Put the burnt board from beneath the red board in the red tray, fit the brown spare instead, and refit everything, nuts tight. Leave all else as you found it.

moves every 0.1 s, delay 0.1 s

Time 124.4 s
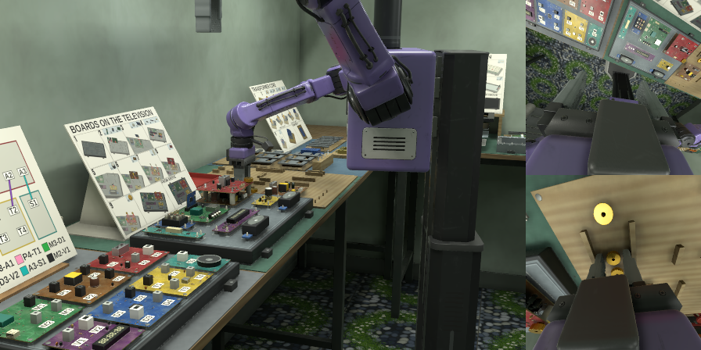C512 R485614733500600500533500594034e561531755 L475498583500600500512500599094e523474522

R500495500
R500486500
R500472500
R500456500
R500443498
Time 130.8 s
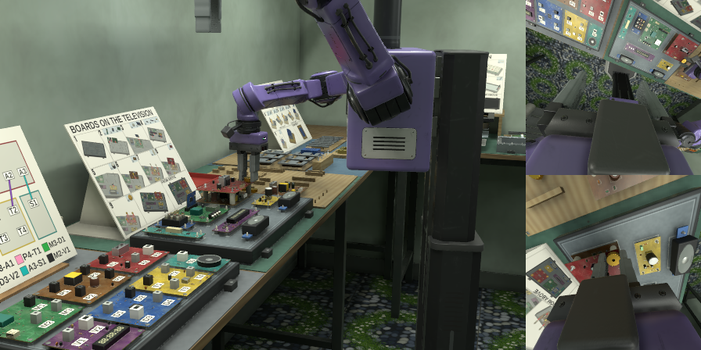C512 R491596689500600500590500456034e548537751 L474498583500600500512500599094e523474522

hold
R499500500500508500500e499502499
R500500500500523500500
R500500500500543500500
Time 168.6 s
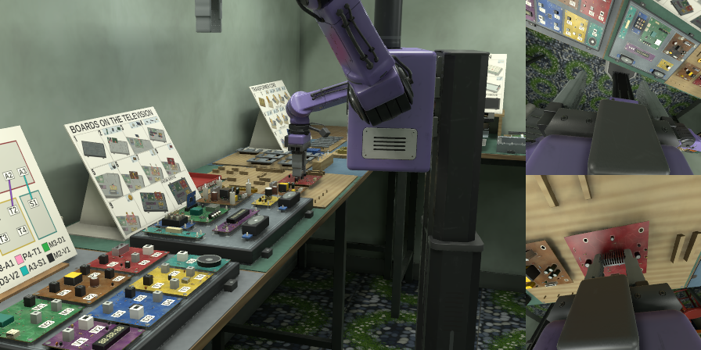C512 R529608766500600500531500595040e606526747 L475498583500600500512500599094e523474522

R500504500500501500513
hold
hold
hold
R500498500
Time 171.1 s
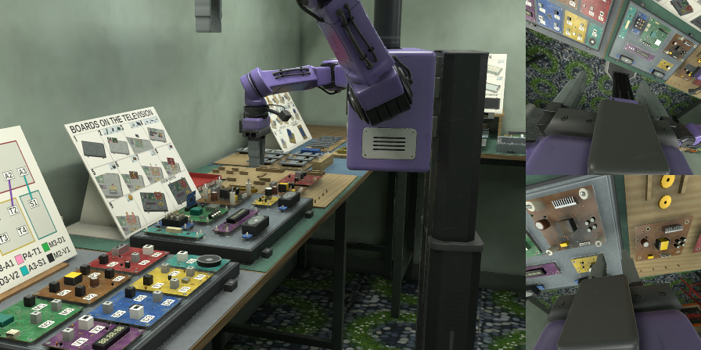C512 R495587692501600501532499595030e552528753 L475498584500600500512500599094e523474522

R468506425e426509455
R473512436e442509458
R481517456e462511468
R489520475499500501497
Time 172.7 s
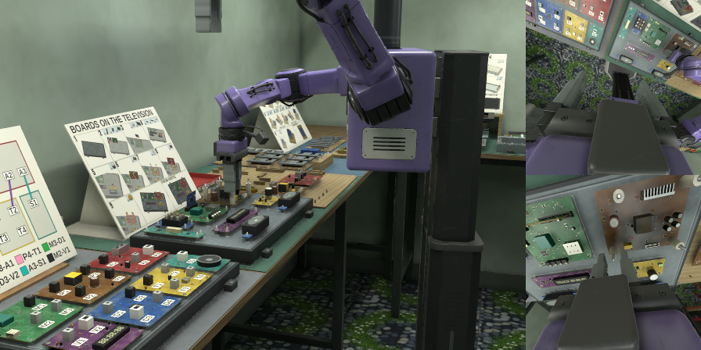C512 R482598662500600500532500595027e522535736 L475498583500600500512500599094e523474522

R500509500500500500474
hold
hold
hold
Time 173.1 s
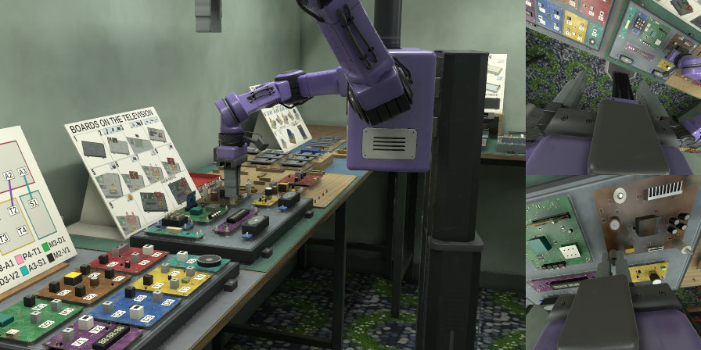C512 R482600662500600500532500595013e521536735 L475497583500600500512500599094e523474522

R501499500
R501492500e500499500
R501482500e500494501
R500467500e499486501
R500458503e501479504
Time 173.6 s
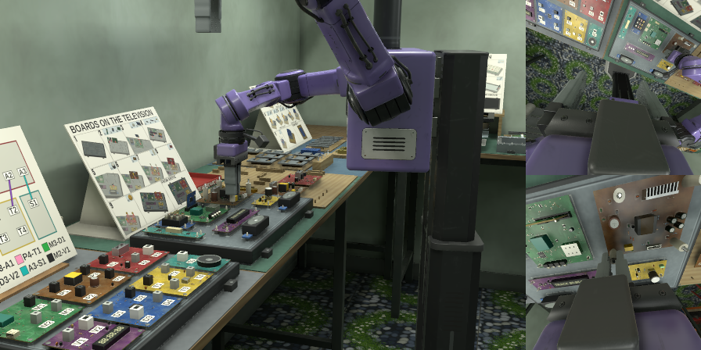C512 R482598662500600500532500595013e521536735 L474498583500600500512500599094e523474522

R502459518e511479512
R505468538e527485524
R507482562e546490536
R509494579e560495540
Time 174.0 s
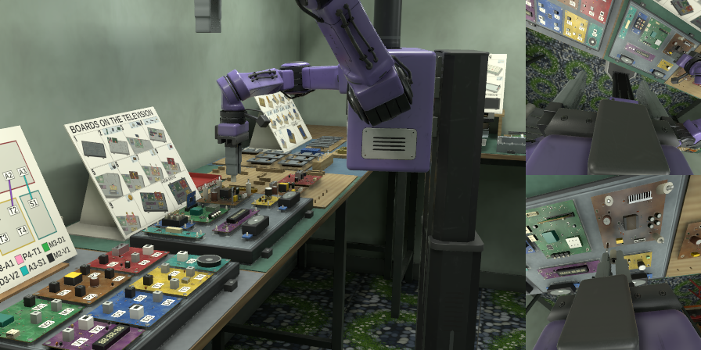C512 R482586668500600500532500595013e524530739 L474498583500600500512500599094e523474522

R511502588e570499539
R512505591e572499533
R512509590
R511516585
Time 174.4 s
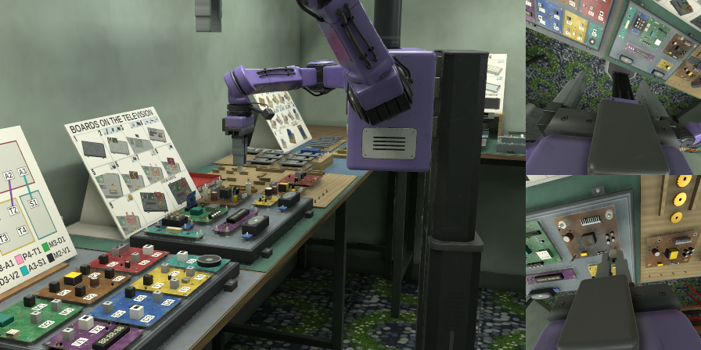C512 R485585694500600499532501595013e544529751 L475497584500600500512500599094e523474522

R509530566
R506544546
R503553524
R501554511
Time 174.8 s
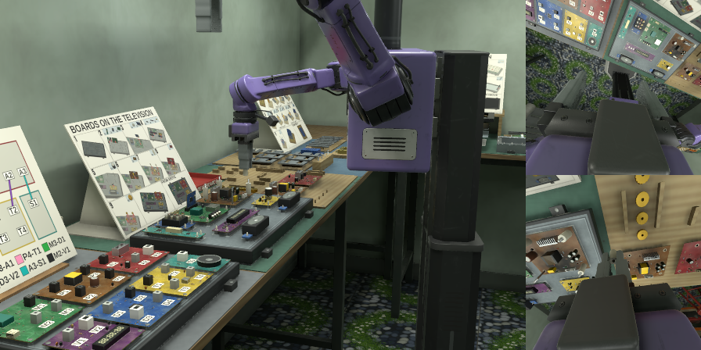C512 R488595714500600499532501595013e560528755 L475497584500600500512500599094e523474522

R500545503
R500533501
R501519500
R501509500
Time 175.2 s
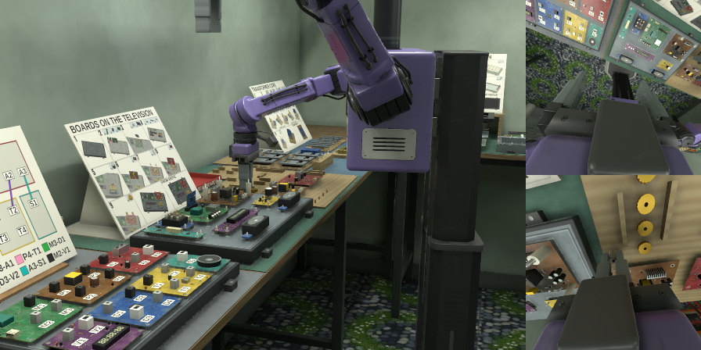C512 R488608716500600500532500595013e559531755 L474498583500600500512500599094e523474522

hold
hold
hold
R500501500500500500514
hold
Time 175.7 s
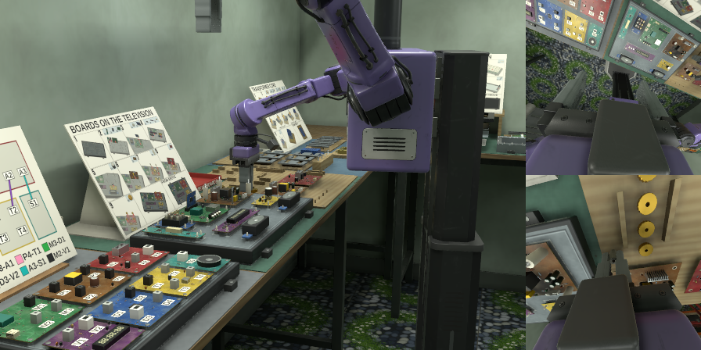C512 R488610716500600500532500595013e559531755 L475498583500600500512500599094e523474522

hold
hold
R500496499
R500488499
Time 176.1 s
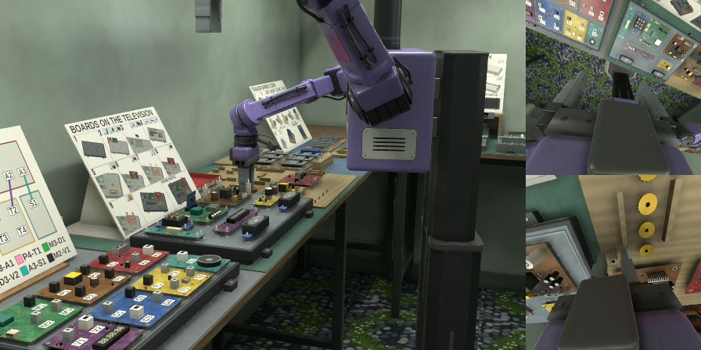C512 R488610716500600500532500595027e559531755 L475498583500600500512500599094e523474522

R500476500
R500462500
R499451498
R497444495
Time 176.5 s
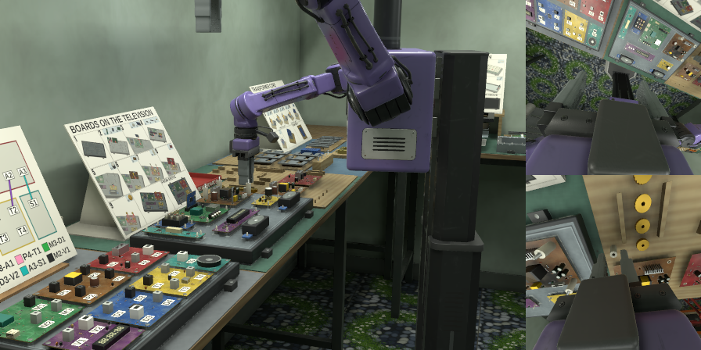C512 R488602716500600500532500595027e560530755 L475498583500600500512500599094e523474522

R490450482e486495497
R478465463e463500492
R467481444e441506484
R459492432e427507475
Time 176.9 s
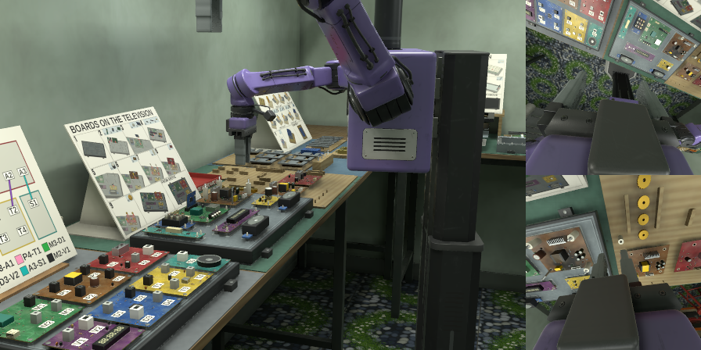C512 R485588710499600500532500595027e558528755 L475497584500600500512500599094e523474522

R457497427e426508468
R458499426
R461503431
R467510441
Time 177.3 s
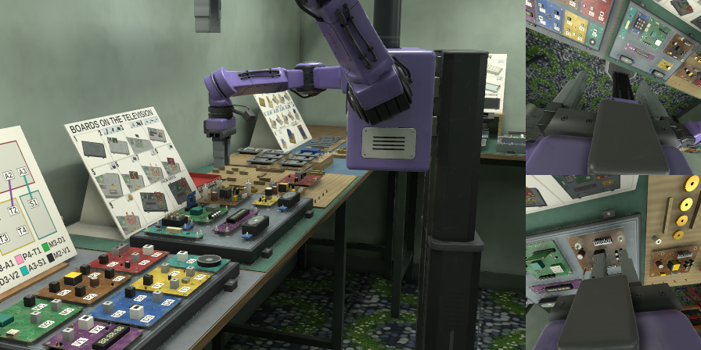C512 R471587688501600500532500595027e535530746 L474498583500600500512500599094e523474522

R475517456
R485520473e479511480
R492518488e491512490
R498513496
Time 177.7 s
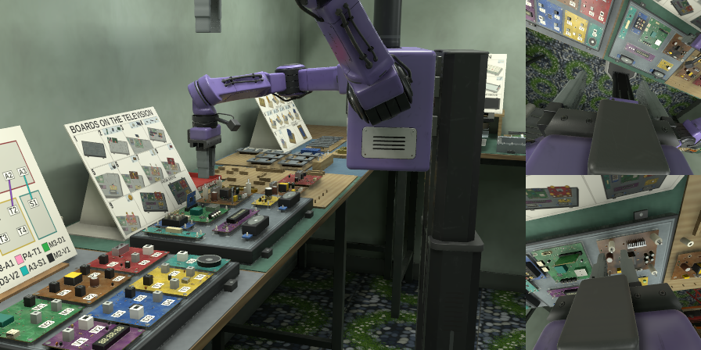C512 R463591674501600500532499595027e521531736 L474498583500600500512500599094e523474522

R499506500
R500502500
hold
hold
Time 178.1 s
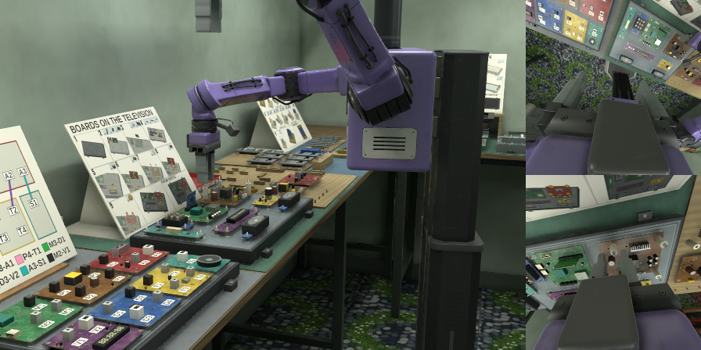C512 R463593674500600500532500595027e521534735 L475497583500600500512500599094e523474522

hold
hold
R500507501
R500514501
R500520501
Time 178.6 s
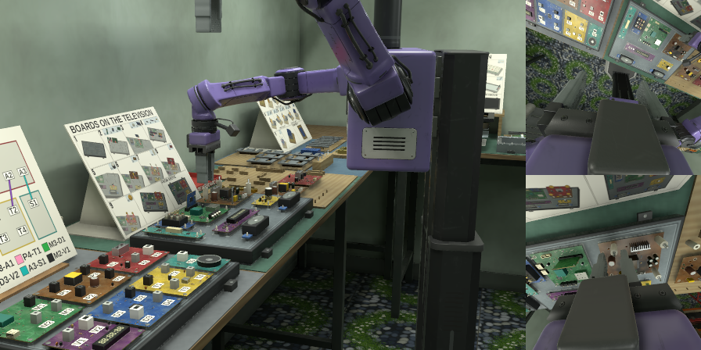C512 R463594674500600500532500595027e521534735 L475498583500600500512500599094e523474522

R500520500
R500515500
R500508500500500500473
R500503500
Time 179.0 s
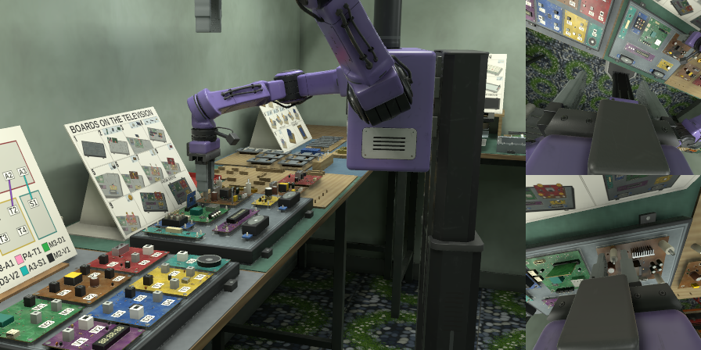C512 R463600674500600500532500595027e521536734 L475498583500600500512500599094e523474522

hold
hold
R500499500
R500492500
R500483500e500495501
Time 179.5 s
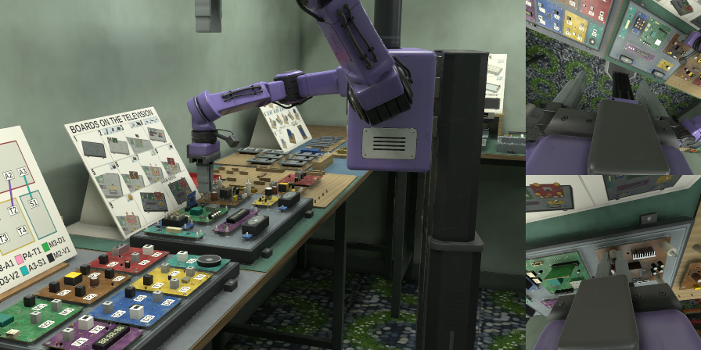C512 R463600674500600500532500595013e521536734 L475498583500600500512500599094e523474522

R500469500e500489502
R501460502e501483504
R505459513e509483511
R511466529
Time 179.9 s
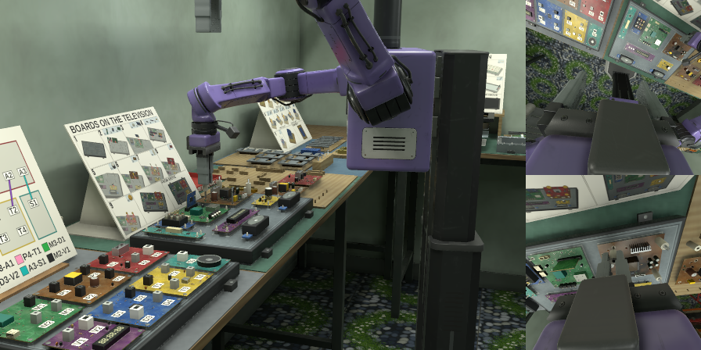C512 R463593674500600500532500595013e521533735 L475498583500600500512500599094e523474522

R519480550
R525492567e550494537
R529501577e560500538
R531506581
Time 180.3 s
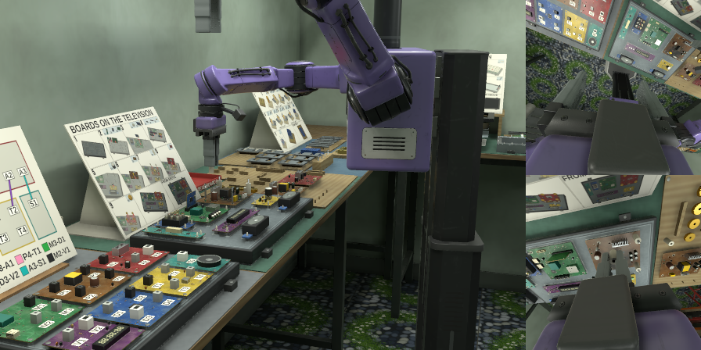C512 R467585686499600500532500595013e530529743 L475498583500600500512500599094e523474522

R530512578
R528520572
R521534553
R513545534
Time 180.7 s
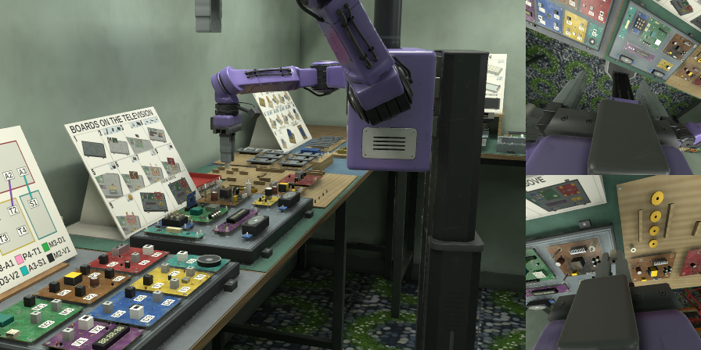C512 R477587710500600500532500595013e549529753 L475497583500600500512500599094e523474522

R506552516
R502551507
R501542502e497512498
R501530500e497511498
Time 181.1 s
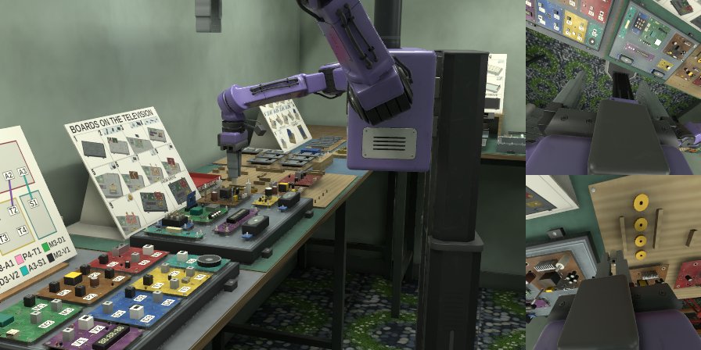C512 R480602719501600500532500595013e554531754 L475498583500600500512500599094e523474522

R501518500
hold
hold
hold
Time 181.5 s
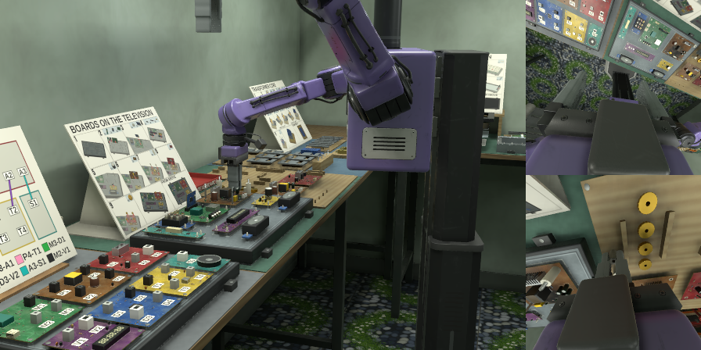C512 R480610719500600500532500595013e554534753 L475497584500600500512500599094e523474522

R500500500500500500514
hold
R500500500
hold
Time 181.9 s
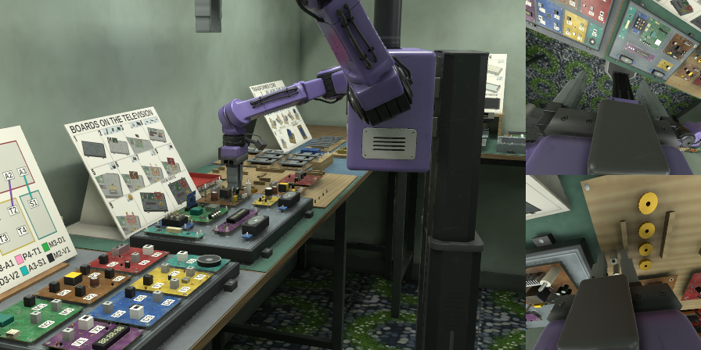C512 R480610719500600500532500595027e554534753 L475498583500600500512500599094e523474522

R500498500
R500492500
R500483500
R500468500
R500455499
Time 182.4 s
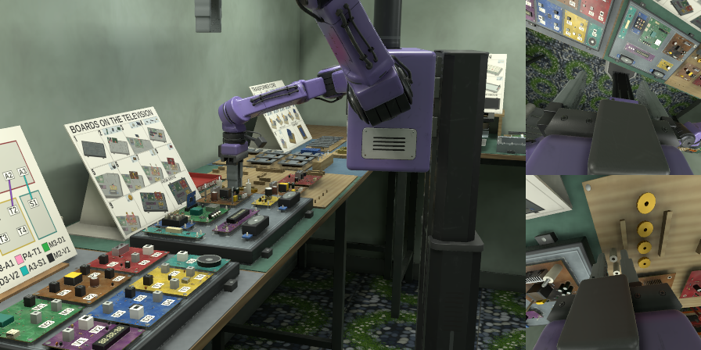C512 R480607719500600500532500595027e554533754 L475498583500600500512500599094e523474522

R498445495
R495444486
R486457467
R478475448e457501486
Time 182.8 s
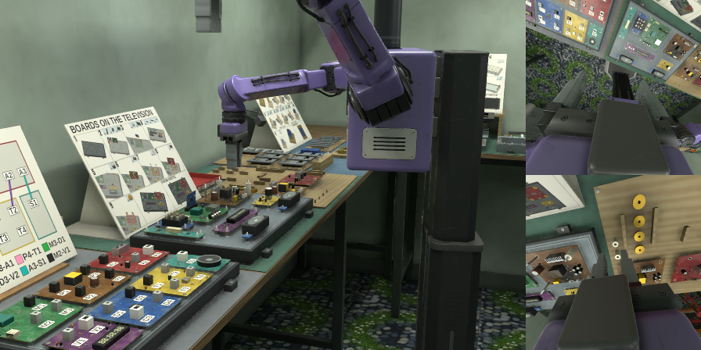C512 R479591717499600500532500595027e555529754 L475497583500600500512500599094e523474522

R475496440e449507481
R477510444e452510479
R484518461e469510485
R492520478
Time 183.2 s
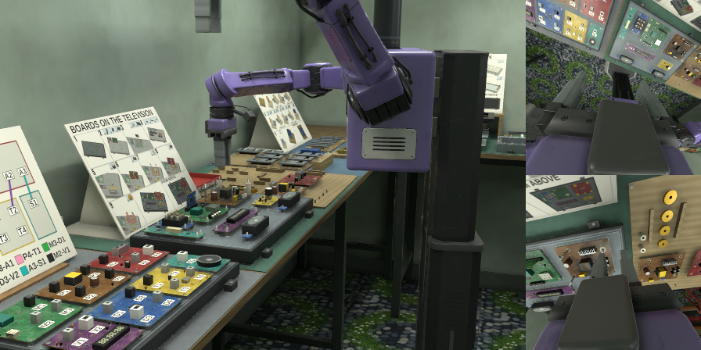C512 R472589700500600500532499595027e542530750 L474498583500600500512500599094e523474522

R497515491
hold
hold
hold
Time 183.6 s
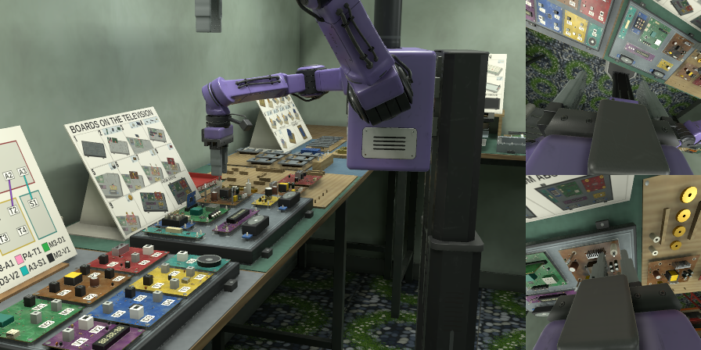C512 R471593696500600500532500595027e537532747 L475497584500600500512500599094e523474522

hold
hold
hold
R501507501
R501514500
